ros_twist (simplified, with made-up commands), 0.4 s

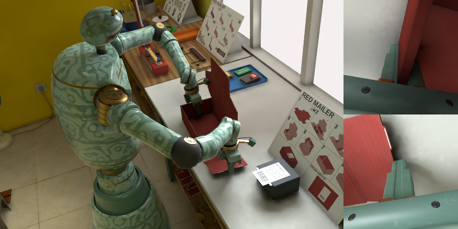R 460 -304 813, 2 3 -100, 0 -100 -3, 0. L 459 125 813, 15 0 -99, 2 -100 0, 9. Base. Camera 109 -1281 1845, 12 81 -58, 96 -24 -13

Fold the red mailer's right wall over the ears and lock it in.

right_twist: {linear: {x: -0.003, y: 0.036, z: 0.059}, angular: {x: 0.48, y: 0.00, z: 0.03}}
right_gripper: {position: 0.000}
left_twist: {linear: {x: 0.000, y: 0.000, z: 0.000}, angular: {x: 0.00, y: 0.00, z: 0.00}}
left_gripper: {position: 0.000}
cmd_vel: {linear: {x: 0.000, y: 0.000}, angular: {z: 0.000}}
